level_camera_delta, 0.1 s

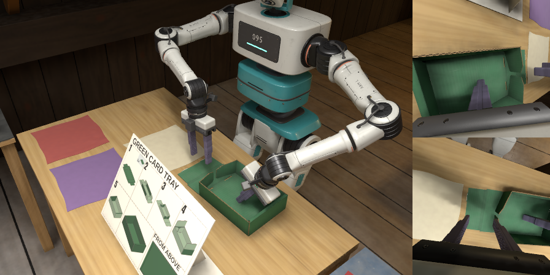R -20 834 1025, 6 99 -8, 65 -11 -75, 70. L 116 904 882, -33 86 38, -57 -50 65, 0. Base. Camera 920, 0 59 81, 100 0 0

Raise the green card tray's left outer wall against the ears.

R495523514503500501500 L501512501500500499501 B500500500
